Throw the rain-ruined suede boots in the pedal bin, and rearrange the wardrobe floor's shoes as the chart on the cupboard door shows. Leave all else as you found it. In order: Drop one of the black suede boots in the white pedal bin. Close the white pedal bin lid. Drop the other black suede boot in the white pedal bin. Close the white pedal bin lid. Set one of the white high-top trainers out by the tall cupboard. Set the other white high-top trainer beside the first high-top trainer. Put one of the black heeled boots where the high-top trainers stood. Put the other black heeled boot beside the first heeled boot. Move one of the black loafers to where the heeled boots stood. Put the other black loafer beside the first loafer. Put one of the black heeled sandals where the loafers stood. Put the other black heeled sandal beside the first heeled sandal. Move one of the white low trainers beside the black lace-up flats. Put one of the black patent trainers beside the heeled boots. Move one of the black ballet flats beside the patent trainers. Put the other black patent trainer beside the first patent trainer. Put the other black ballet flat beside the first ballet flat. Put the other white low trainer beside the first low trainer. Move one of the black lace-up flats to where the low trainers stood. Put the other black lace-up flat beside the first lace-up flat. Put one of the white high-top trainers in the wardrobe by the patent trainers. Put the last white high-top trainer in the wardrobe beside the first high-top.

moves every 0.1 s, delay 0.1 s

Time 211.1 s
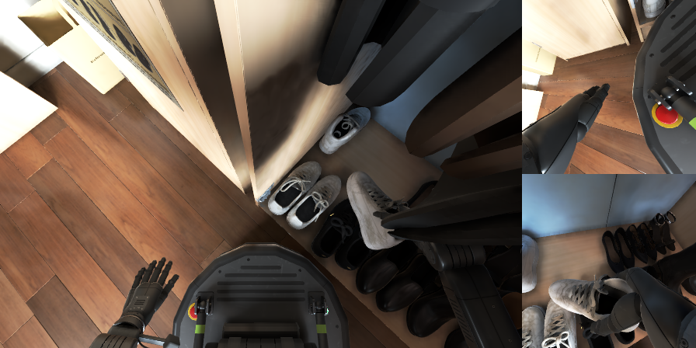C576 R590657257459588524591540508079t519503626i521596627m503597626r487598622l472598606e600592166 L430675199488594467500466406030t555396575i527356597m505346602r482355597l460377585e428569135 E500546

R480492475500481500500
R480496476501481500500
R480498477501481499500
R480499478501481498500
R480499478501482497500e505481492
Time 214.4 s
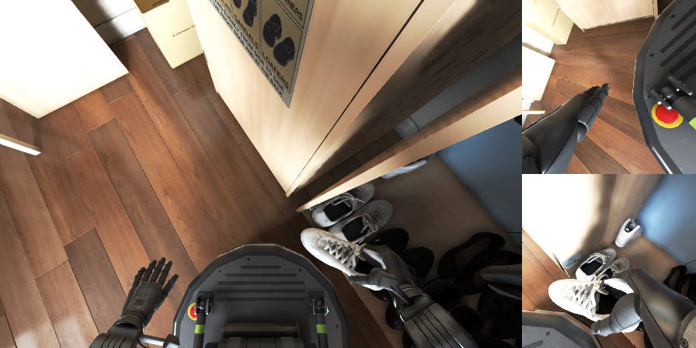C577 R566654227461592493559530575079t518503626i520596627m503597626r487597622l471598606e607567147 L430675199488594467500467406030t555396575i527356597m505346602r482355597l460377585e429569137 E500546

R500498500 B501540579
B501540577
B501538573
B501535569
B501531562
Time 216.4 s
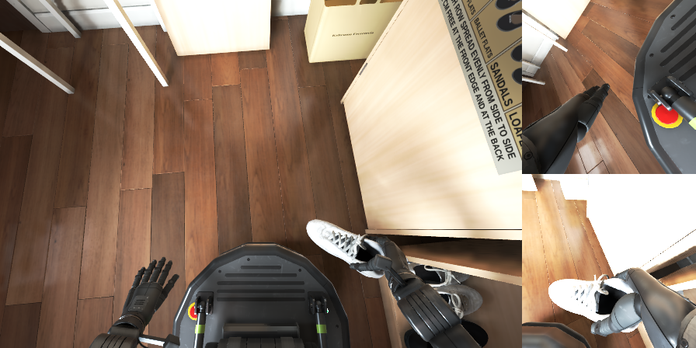C577 R572666233464593496564528572079t518503626i520596627m503597626r487597622l471598606e605575154 L430675199488594467500466406030t555396575i527356597m505346602r482355597l460377585e428569135 E500546

R518536527501507499500
R516536530501507499500
R512535532501506500500l500501500
R509533534500506501500
R506531535500506503500
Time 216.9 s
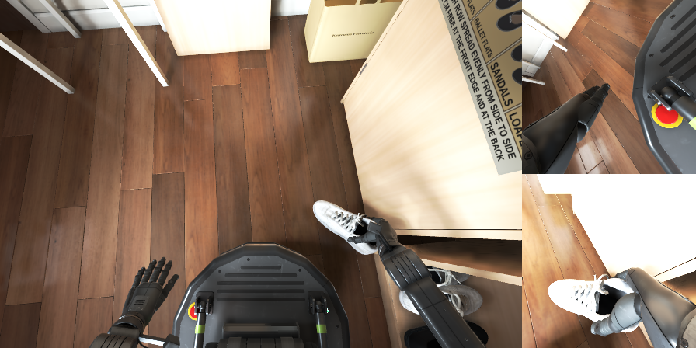C577 R581688251464593501573527563079t518503626i520596627m503597627r487598622l472598606e599596170 L430675199488594467500466406030t555396575i527356597m505346602r482355597l460377585e428569135 E500546

R502529537501506503500e490527535
R497528539501505504500
R493525541501505505500
R491521541501506505500r502491501l500498501
R488518539502506504500
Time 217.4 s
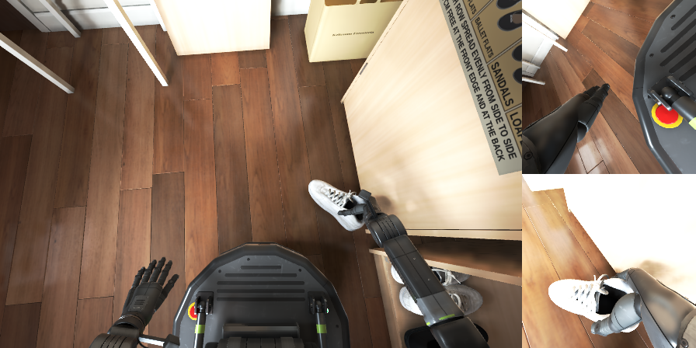C577 R579702270457590506576533556079t518503626i520596627m503597627r487598622l471598606e594607186 L430675199488593467500466406030t555396575i527356597m505346602r482355597l460377585e428569135 E500546

R487516533501505503500
R487515526501504503500l500496502
R490514517501504502500
R494513510500503501500
R498512502500502500500
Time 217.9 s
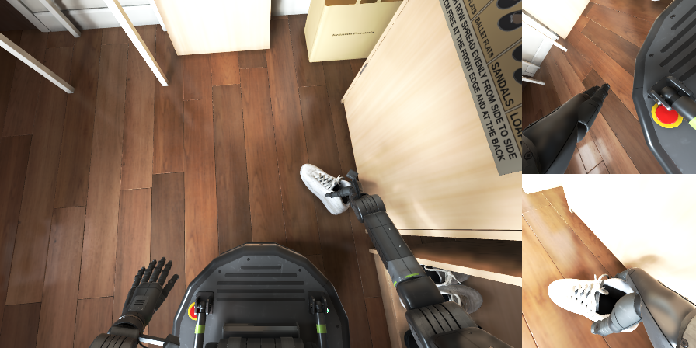C577 R572712285453588511578536550079t518503626i520596627m503597627r487598623l471597606e583615202 L430675199488593467500466406030t555396575i527356597m505346602r482355597l460377585e428569134 E500546

R500511498
R502509495
R502507496t499521501i499487502m500490500r501494501l501499501
R501505497t500506501i500497501m500497500r500499500l501500500
Rt501500500i500501500m500501500r499501500l500501499
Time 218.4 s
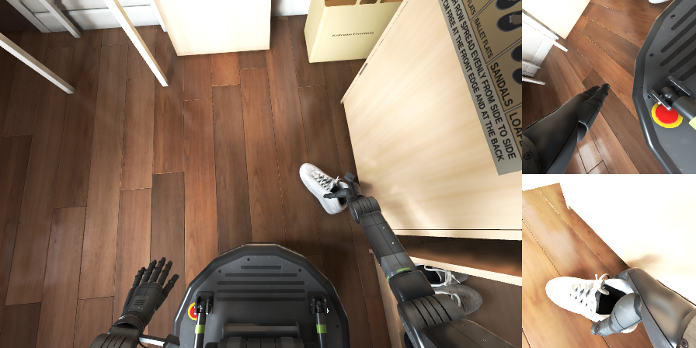C577 R573717284453587512579536550080t518501626i520596627m503597627r488597623l471596607e581616206 L430675199488594467500466406030t555396575i527356597m505346602r482355597l460377585e428569135 E500546

Rt500500501i500501500m500502500r499502500l500502499
Rt500502501i500501500m500503500r500503500l500503499
Rt499504501i500501500m500503500r500503500
R500503498t499503501i500502500m500504500r500505500l501504498
Rt498501500i500504499m500505499r500505499l500507496
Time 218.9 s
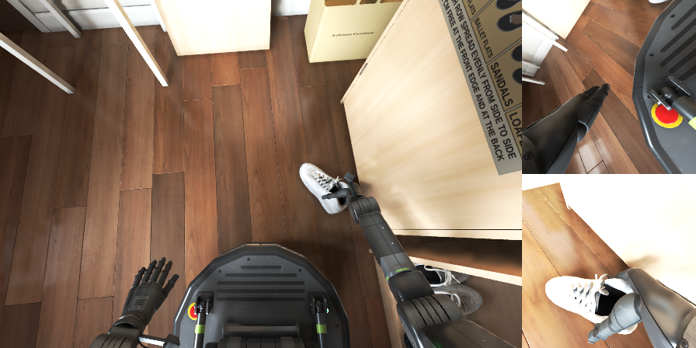C577 R573717284453588512579536550094t519492624i521601626m503600627r487601623l471599605e580616206 L430675199488594467500466406030t555396575i527356597m505346602r482355597l460377585e428569135 E500546

Rt496499500i500505499r500504499l500505497
Rt496500500i500505498m501503499r501503499l500503498
Rt495500500i500502499
hold
R501499498
R503493498t497504501e508497496
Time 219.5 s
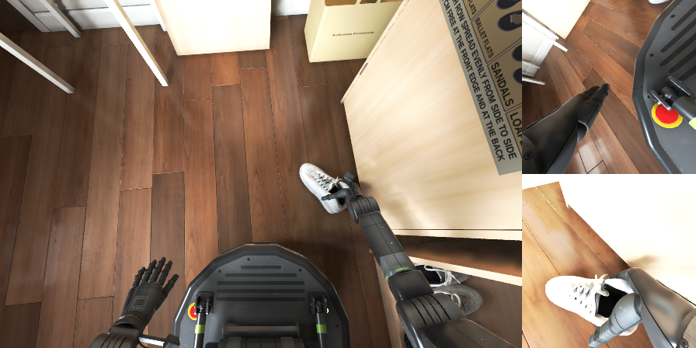C577 R573717284453587511579536550096t516485622i521604625m504606626r488606622l472602604e580616206 L430675199488594467500466406030t555396575i527356597m505346602r482355597l460377585e428569135 E500546

R505485498i500503499m500501500l500502499
R506475499t498505502l500503498
R507468499t500502501
R507463500t502499500i500501500l500502499
R506463500
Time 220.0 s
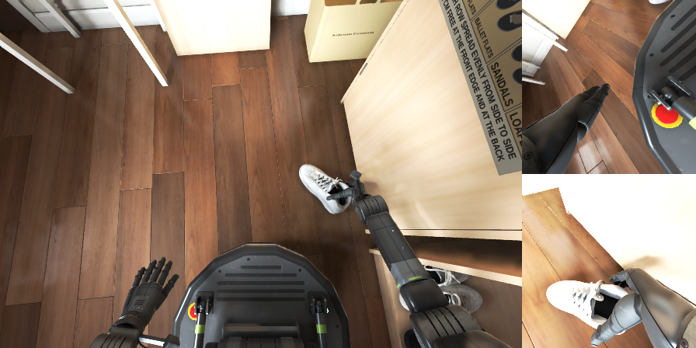C577 R575708284453588511579536549096t513490624i521606624m504606626r488606622l472602603e586614200 L430675199488593467500466406030t555396575i527356597m505346602r482355597l460377585e428569135 E500546

R505466500
R503473499t501499500e515491492
R502484499
hold
hold
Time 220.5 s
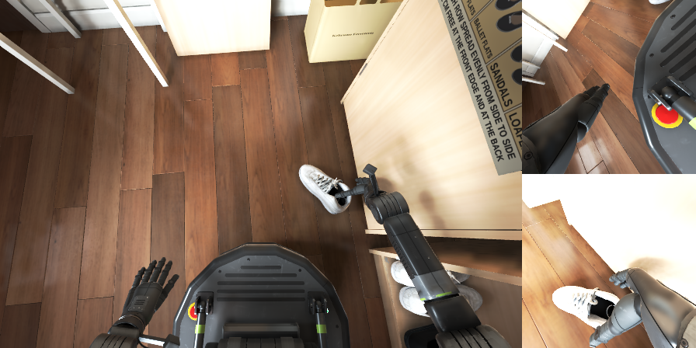C577 R578693284453588511579536550096t515488623i521606624m504606626r488606622l472604602e593610195 L430675199488594467500466406030t555396575i527356597m505346602r482355597l460377585e428569135 E500546

hold
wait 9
R499499498500499500500
R496500492500497499500
R492501482499494498500e495499485
R488502470498490498500e491498475
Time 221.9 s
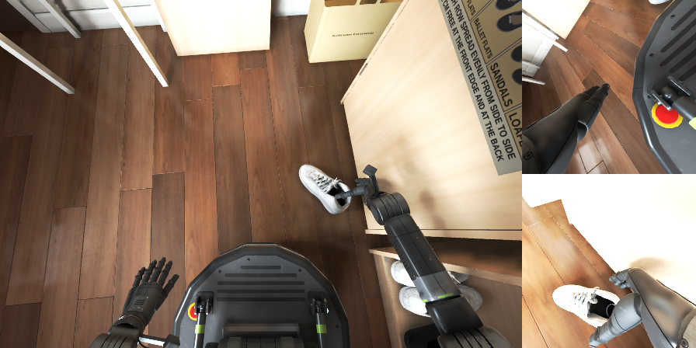C577 R577693282453588510578536551096t515488623i521606624m504606626r488606622l472604602e594609194 L430675199488593467500466406030t555396575i527356597m505346602r482355597l460377585e428569135 E500546

R485500460498487497500e490495467
R485498452498484495500e490491461
R484496445498482495500e488486455
R487492442498481494500e487482453
R489488441497480493500e486477452
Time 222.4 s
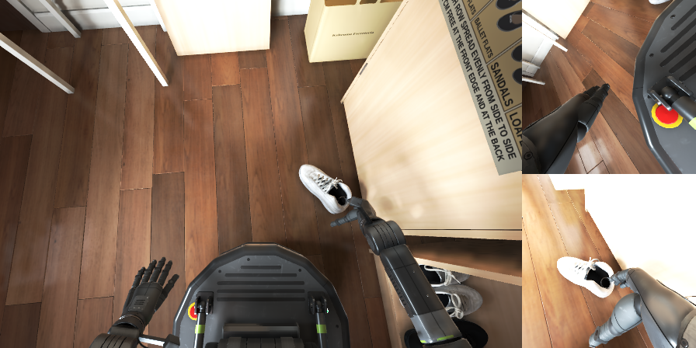C577 R570693259459591496565533568096t515488623i521606624m504606626r488606622l472604602e588605175 L430675199488594467500466406030t555396575i527356597m505346602r482355597l460377585e428569135 E500546

R493485444497481492500e486474455
R496483448497482492500e487471459
R499482454498484493500e488471464
R501482462498486493500e490474471
R502485470498489494500e492478477
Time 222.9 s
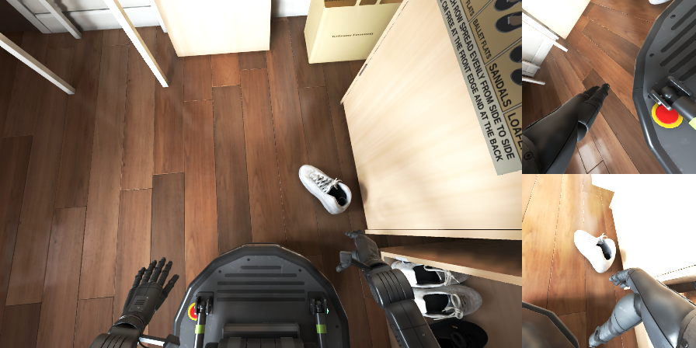C576 R567686231476595481544528585096t515488623i521606624m504606626r488606622l472604602e581592153 L430675199488594467500467406030t555396575i527356597m505346602r482355597l460377585e428570135 E500546

R502489481498493496500e495484485
R501494489499496498500e497491493
R500497496499498499500
hold
hold
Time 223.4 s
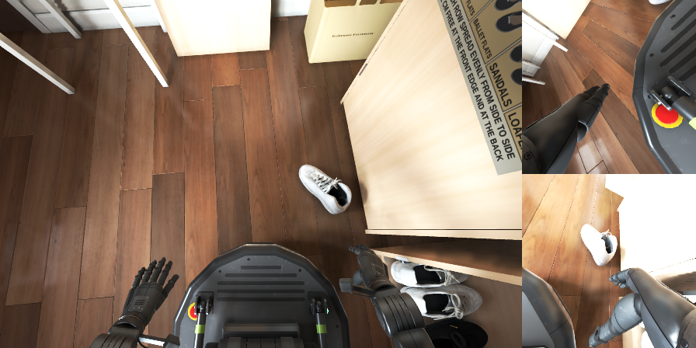C576 R569681220486596476535528590096t515488623i521606624m504606626r488606622l472604602e578584145 L430675199488594467500467406030t555396575i527356597m505346602r482355597l460377585e428569135 E500546

R500500500
B500499499
B497494492
B493485480
B487473465
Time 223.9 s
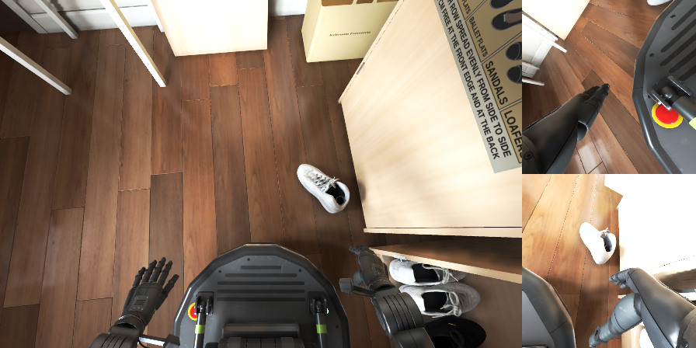C577 R569680220486596475535528589096t515488623i521606624m504606626r488606622l472604602e579584146 L430675199488594467499466406030t555396575i527356597m505346602r482355597l460377585e428569134 E500546

B482463452
B477455441
B474450433
B472446427
B472445426
